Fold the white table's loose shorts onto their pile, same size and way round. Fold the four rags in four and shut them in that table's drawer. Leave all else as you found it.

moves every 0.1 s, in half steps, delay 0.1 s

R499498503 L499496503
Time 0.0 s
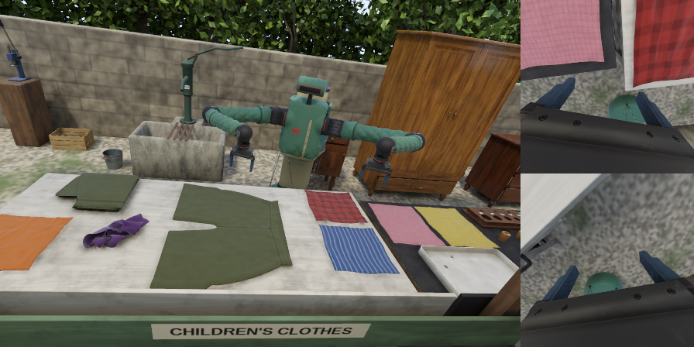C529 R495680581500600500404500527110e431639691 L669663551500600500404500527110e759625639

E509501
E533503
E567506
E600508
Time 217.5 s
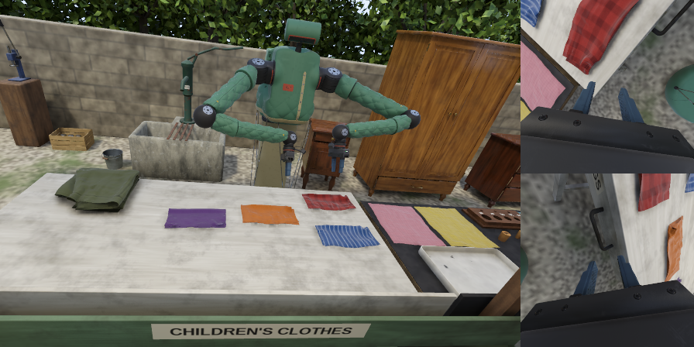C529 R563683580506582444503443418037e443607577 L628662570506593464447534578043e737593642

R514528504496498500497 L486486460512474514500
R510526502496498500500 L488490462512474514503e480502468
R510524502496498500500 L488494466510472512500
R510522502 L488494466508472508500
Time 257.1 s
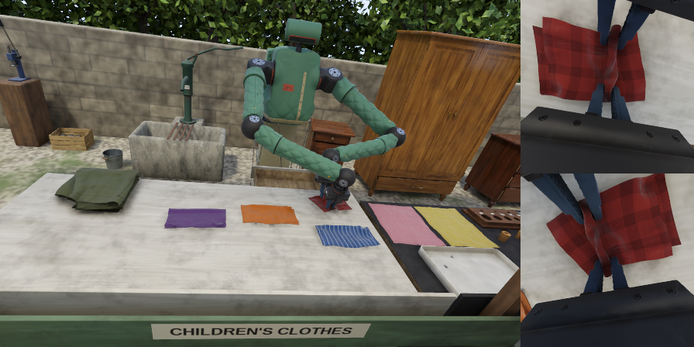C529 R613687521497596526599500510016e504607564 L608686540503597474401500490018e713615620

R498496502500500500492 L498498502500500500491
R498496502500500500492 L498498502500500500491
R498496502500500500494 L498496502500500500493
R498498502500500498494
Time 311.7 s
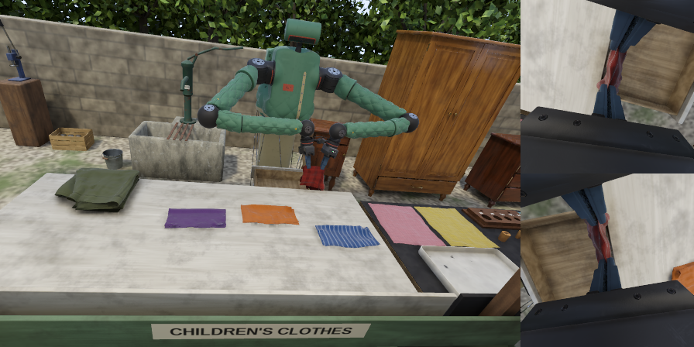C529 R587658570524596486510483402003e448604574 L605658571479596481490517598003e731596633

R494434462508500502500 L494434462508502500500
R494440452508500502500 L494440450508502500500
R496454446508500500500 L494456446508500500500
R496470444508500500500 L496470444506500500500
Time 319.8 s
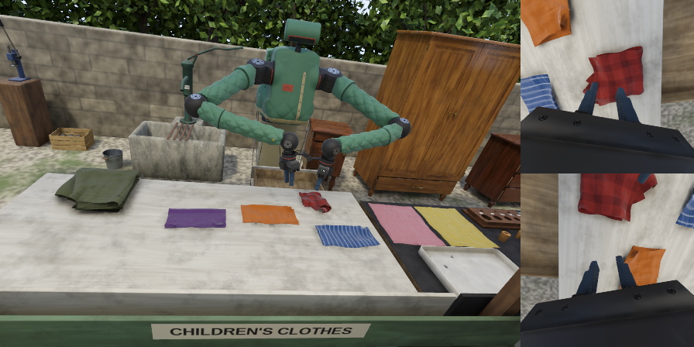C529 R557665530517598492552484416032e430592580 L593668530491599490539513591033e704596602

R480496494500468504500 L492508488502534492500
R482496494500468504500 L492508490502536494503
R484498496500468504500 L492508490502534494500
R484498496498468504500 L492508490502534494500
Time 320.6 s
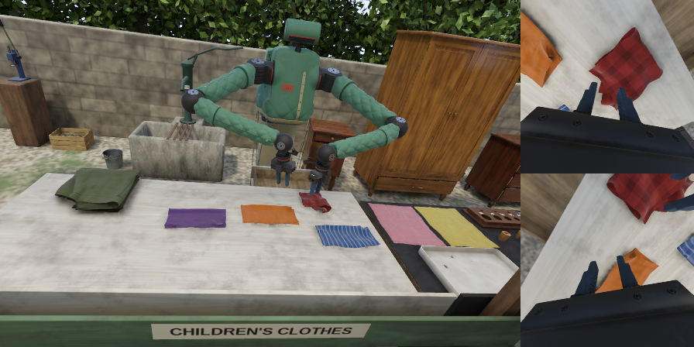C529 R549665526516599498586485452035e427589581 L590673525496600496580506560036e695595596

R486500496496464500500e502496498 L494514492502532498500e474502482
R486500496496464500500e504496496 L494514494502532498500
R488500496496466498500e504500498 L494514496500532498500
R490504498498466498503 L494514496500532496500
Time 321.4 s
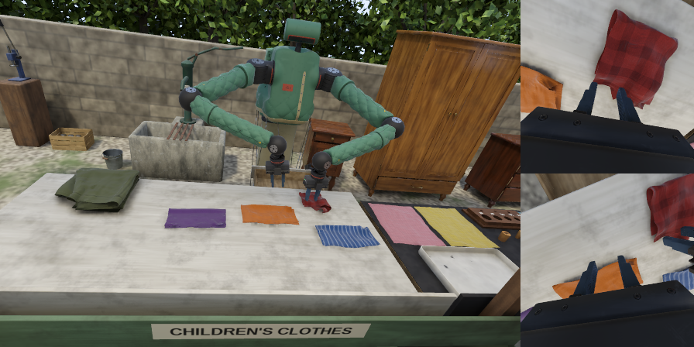C529 R543667524517598502598483503038e424588583 L587681522499600500599501516036e689595591

R498498500498490500500
L502498502500502500500
hold
hold
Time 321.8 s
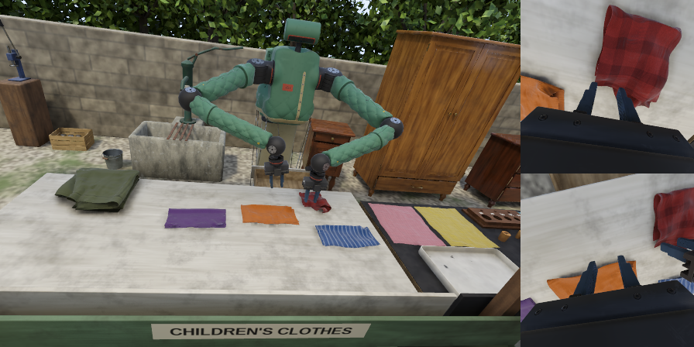C529 R542668524517598502598482510038e424588583 L587682521500600500599500510036e688595591

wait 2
R502496504 L502496504
R504494506 L502494504
hold
R502496502
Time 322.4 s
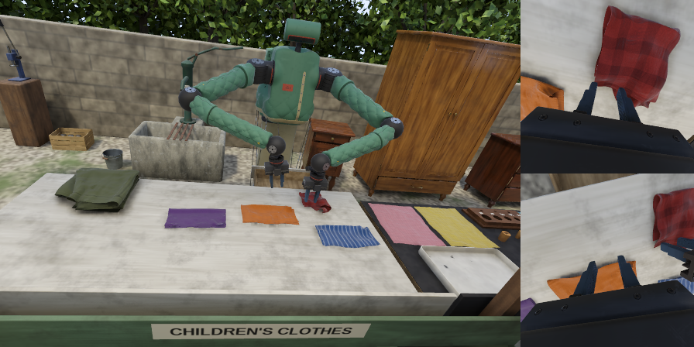C529 R543667524517598502598482510038e424588583 L587682521500600500599500510036e688594591

hold
hold
L502504502500500498500
L504510504500500496497
L504516504500500494500
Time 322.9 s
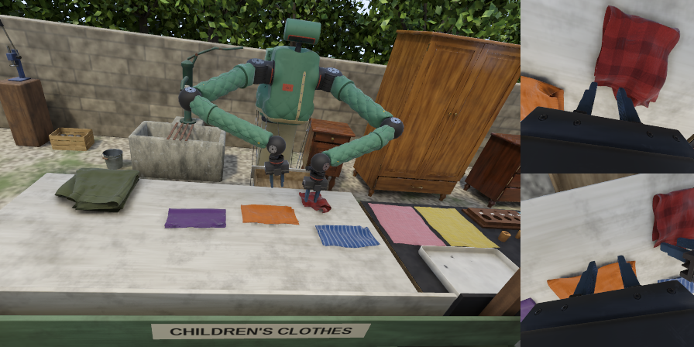C529 R543667524517598502598482510038e424588583 L587683521501600500599499510036e687595591

L504520502500500492500
L502522502
L502520502
L502516502
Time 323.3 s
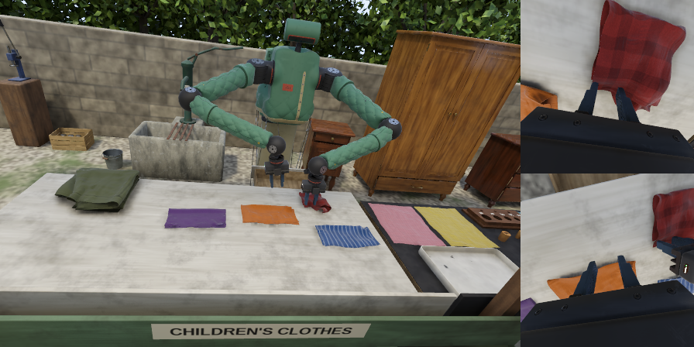C529 R543667524517598502598482510038e424588583 L587688522505600500599495510033e685597590

L502512504
hold
hold
hold
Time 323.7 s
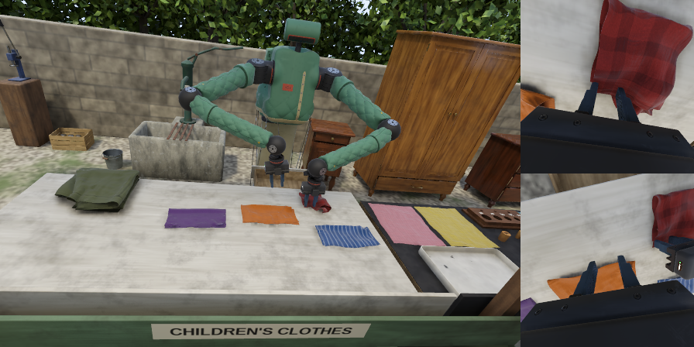C529 R543667524517598502598482510038e424588583 L587689522505600500599495511033e685597590

L502508502500500500490
L500506502500500500490
L500506504500500500490
L500506504500500500503
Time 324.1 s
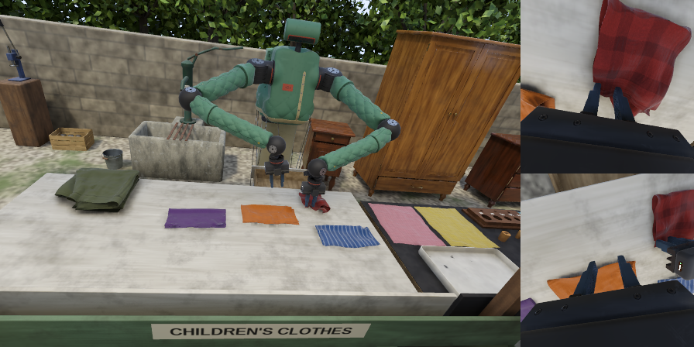C529 R543667524517598502598482510038e424588583 L587689521505600501599495511024e685597590

L500506504500500500496
hold
hold
hold
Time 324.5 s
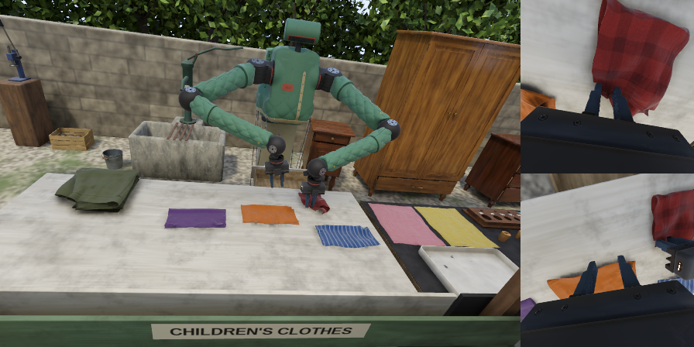C529 R543667524517598502598482510038e424588583 L587689522505600501599495511020e685597590

L500506502500500500492
hold
L500504504
hold
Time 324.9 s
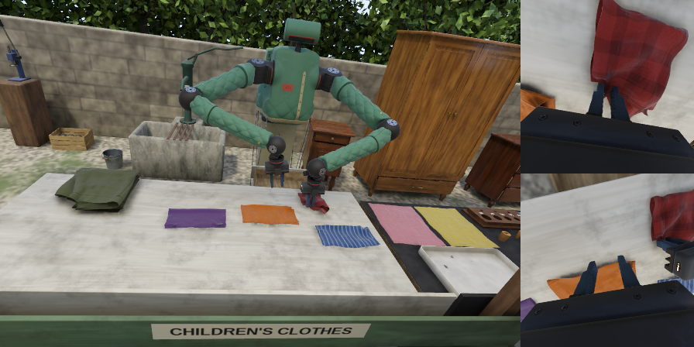C529 R543667524517598502598482510038e424588583 L587689521506600501599494510013e684597590

L500504504498500502494
L500504504498500502493
hold
hold
hold
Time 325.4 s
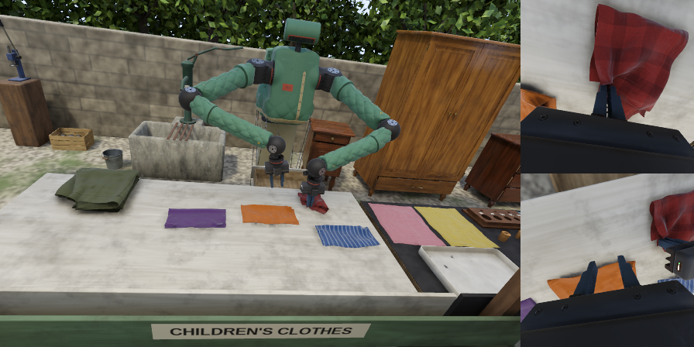C529 R543667524517598502598482510038e424588583 L587689521505600500599495510004e685597590

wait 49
L502488504500498502500
L504472508500494506500e504496500
L506458510500488508495e516490506
L508452514498484508500e520488508
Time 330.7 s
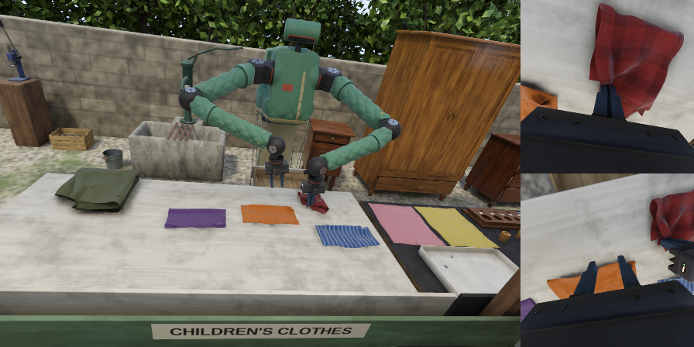C529 R543667524517598502598482510038e424588583 L587685522503600500599497514003e688595591

L512454518498478508500
L514458520500470508500
L514464522502466508500
L516470524502468506500
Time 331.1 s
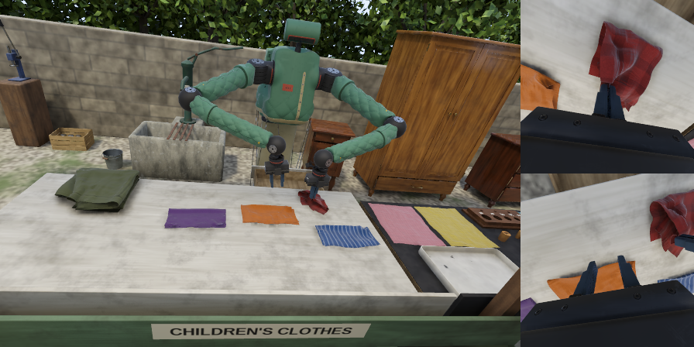C529 R543667524517598502598482510038e424588583 L589676526497600500595503532002e695593595

L518474528502468506500
L520478530502468506500
L518486528500474506500
L514490522500482504500
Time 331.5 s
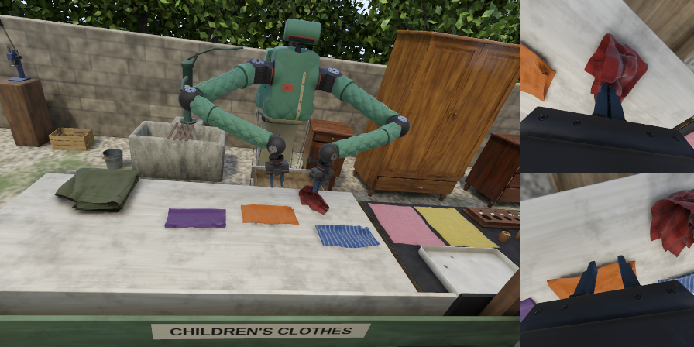C529 R543667524517598502598482510038e424588583 L593672531493600500586506551002e701593599

L508496512500490502500
hold
hold
hold
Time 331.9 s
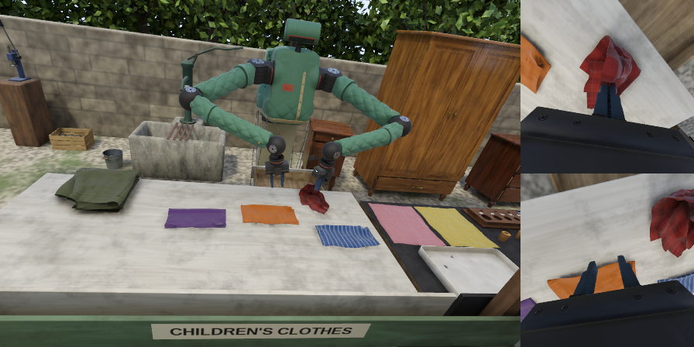C529 R543667524517598502598483510038e424588583 L594671533491600499581508559002e704594602

hold
R512496502 L504496510502492502500
R522498502500500502500 L510494518502482502500
R534500502500500506500 L518494524502474504500
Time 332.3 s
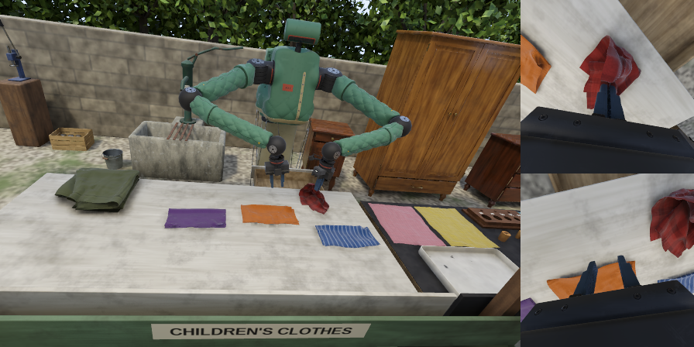C529 R544667524517598502598483510038e426588581 L595671534491600499578508562002e705594603

R542502502500500506500e552502468 L522494528504470506500e520506520
R548504504498500506500 L522496530504468506500
R550504504498500506500 L520496530504466506500
R550508506500500506500 L518498528504466506500
